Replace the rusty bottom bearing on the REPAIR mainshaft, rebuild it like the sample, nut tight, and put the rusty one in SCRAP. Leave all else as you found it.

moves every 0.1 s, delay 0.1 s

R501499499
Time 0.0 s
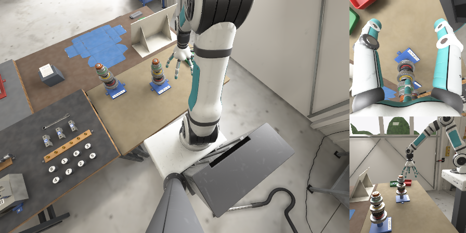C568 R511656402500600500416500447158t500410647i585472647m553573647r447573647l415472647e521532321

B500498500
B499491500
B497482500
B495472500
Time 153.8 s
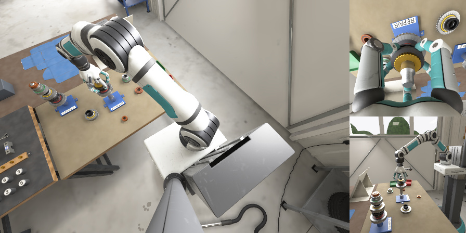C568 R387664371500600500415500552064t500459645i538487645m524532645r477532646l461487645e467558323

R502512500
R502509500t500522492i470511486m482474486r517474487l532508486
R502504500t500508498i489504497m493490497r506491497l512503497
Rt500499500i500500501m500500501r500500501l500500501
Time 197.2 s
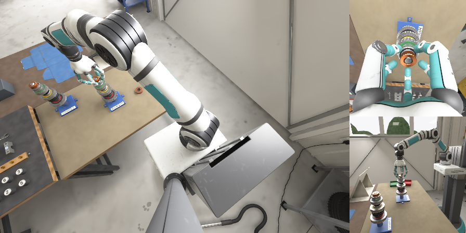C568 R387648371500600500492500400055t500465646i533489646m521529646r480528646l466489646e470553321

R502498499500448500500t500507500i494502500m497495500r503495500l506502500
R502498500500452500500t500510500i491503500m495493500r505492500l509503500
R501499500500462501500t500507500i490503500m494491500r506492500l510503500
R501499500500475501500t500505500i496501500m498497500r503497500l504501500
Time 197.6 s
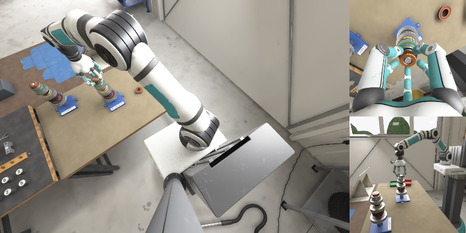C568 R387648371500600500561500421042t500472647i528491646m518524646r483523646l472491646e470553321

R502499500500488500500t500504500i496501500m497497500r503496500l504501500
Rt500506497i491503496m495493496r506493496l508502496
Rt500512493i482506490m489485491r512485490l517506491
Rt500514492i479506488m488483489r514482488l519507489
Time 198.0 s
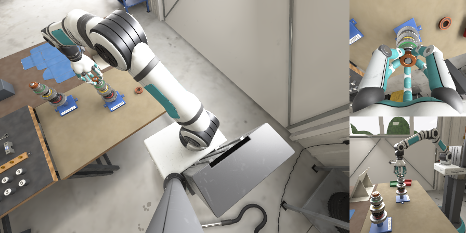C568 R387648371500600500573500432036t500475646i525493647m515521646r484521647l476492646e470553321

Rr513483489
R502498499500501500500
R501498499500511500500i481505490
R501498499500523500500r513484489
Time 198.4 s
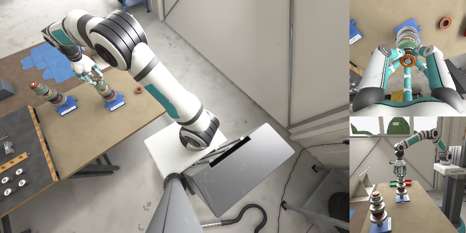C568 R387648371500600500571500430034t500476646i524493646m515520645r484520646l477492645e470553321

R502498500501536501500
R502498500501547501500
R502497499500552500500t500514493i479506489r514483488l518506490
R501497500499553500500t500516491i476507486m486482487r515480486l521507487
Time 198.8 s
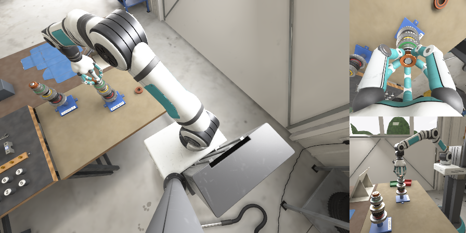C568 R387648371500600501530501405034t500476646i524492646m515520645r485520646l477493645e470553321

R501498499500553500500t500519490i473509484m484479485r517478484l525508485
R501497499500554500500i473509483m483479484r517477483
R501497499500554501500
R501497499500553501500
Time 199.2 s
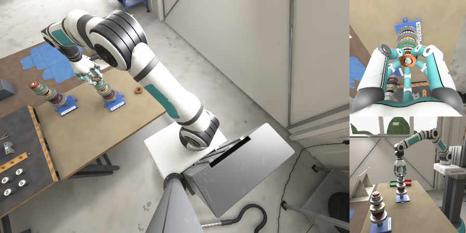C568 R387648371500600500444500417033t500476646i524492646m515520645r485520646l478493645e470553321

R501497499500553500500
R501497499500553500500
R501497499500554501500
R501497499500554501500
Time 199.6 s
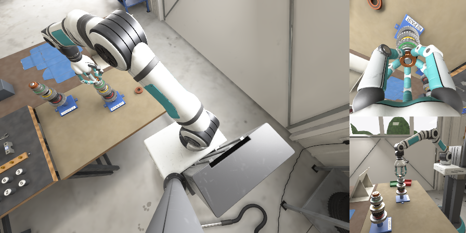C568 R387648371500600500402500482033t500476646i524492646m515520645r485519646l478493645e470553320

R501497499500553500500
R501497499500553500500
R500497499500553501500
R500497500500554501500
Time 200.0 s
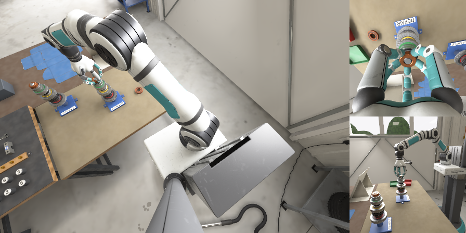C568 R387648371500600500418500558033t500476646i524493646m515520645r485519646l478492645e470553320

R500497500500554501500
R500497500500553500500
R500497500500553500500
R500497500500554501500m483480485r518479483l524509485
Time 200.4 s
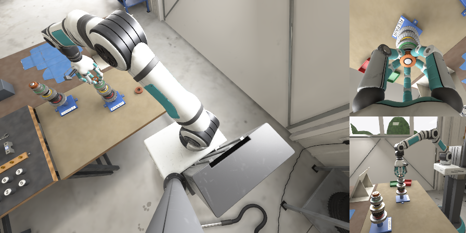C568 R387648371501600500484500599033t500476646i524493646m515520645r485519646l477492645e470553321

R501497500501554501500
R501497500501553501500
R501496500500553500500
R501496500500553500500
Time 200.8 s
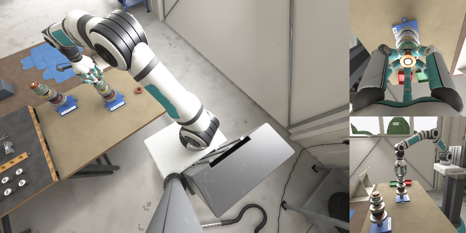C568 R387648371500600500560500580033t500476646i524493646m515520645r485520646l477493645e470553321

R501497500500554501500
R501496500500554501500
R501496500500553500500t500518490i474507484m484480486r518479484l523508486
R501496500500547500500t500509496i487504494m492490495r509489494l512504495
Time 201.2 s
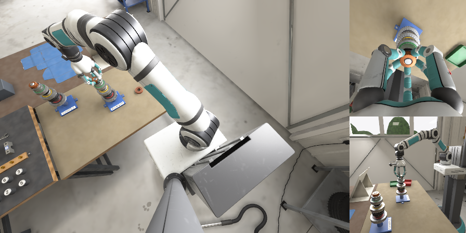C568 R387648371500600500599500513033t500476645i524493646m515520645r485520646l477493645e470553321

R502496500500537500500t500499500i499500500m499500500r500499500l501500500
R502497500500521500500i501500500m500501500r499500500l499500500
R502498500500505500500
R502499500500490500500t500500499i500500499m500500499r500500499l500500499
